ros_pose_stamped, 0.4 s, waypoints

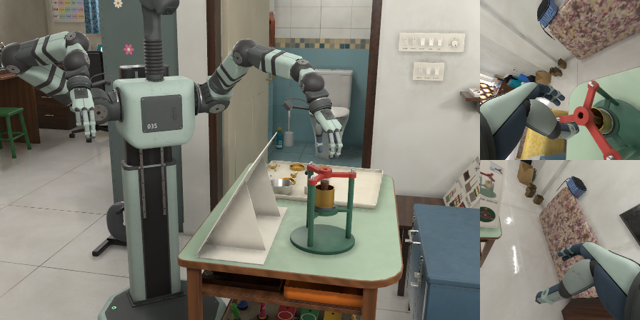R 443 -288 342, 1 1 -100, 100 -9 1, 74, tips 13 -4 105, 20 83 105, 5 83 105, -8 34 55. L 672 322 273, 0 2 -100, -100 -5 0, 48, tips 12 -9 104, 20 -70 105, 5 -69 105, -8 -34 55. Base. Camera 1883 -469 678, -88 38 -29, 40 92 0
right_pose: {position: {x: 0.4429, y: -0.2882, z: 0.3418}, orientation: {x: -0.737, y: -0.676, z: -0.006, w: 0.000}}
right_gripper: {position: 0.0742}
right_thumb: {thumb_x: 0.0128, thumb_y: -0.0038, thumb_z: 0.1046}
right_index: {index_x: 0.0201, index_y: 0.0828, index_z: 0.1051}
right_middle: {middle_x: 0.0053, middle_y: 0.0833, middle_z: 0.1049}
right_ring: {ring_x: -0.0085, ring_y: 0.0339, ring_z: 0.0553}
left_pose: {position: {x: 0.6724, y: 0.3224, z: 0.2733}, orientation: {x: -0.725, y: 0.688, z: 0.009, w: 0.006}}
left_gripper: {position: 0.0479}
left_thumb: {thumb_x: 0.0124, thumb_y: -0.0090, thumb_z: 0.1044}
left_index: {index_x: 0.0202, index_y: -0.0696, index_z: 0.1054}
left_middle: {middle_x: 0.0051, middle_y: -0.0694, middle_z: 0.1051}
left_ring: {ring_x: -0.0084, ring_y: -0.0336, ring_z: 0.0555}
base: {forward: 0.0000, left: 0.0000, turn_left: 0.000}

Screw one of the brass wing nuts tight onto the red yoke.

right_pose: {position: {x: 0.4423, y: -0.2883, z: 0.3420}, orientation: {x: -0.736, y: -0.676, z: -0.006, w: 0.000}}
left_pose: {position: {x: 0.6722, y: 0.3228, z: 0.2742}, orientation: {x: -0.725, y: 0.688, z: 0.009, w: 0.006}}
left_gripper: {position: 0.0481}
left_thumb: {thumb_x: 0.0122, thumb_y: -0.0091, thumb_z: 0.1044}
left_index: {index_x: 0.0202, index_y: -0.0702, index_z: 0.1053}
left_middle: {middle_x: 0.0050, middle_y: -0.0693, middle_z: 0.1051}
left_ring: {ring_x: -0.0084, ring_y: -0.0336, ring_z: 0.0547}
base: {forward: 0.0001, left: -0.0009, turn_left: 0.013}
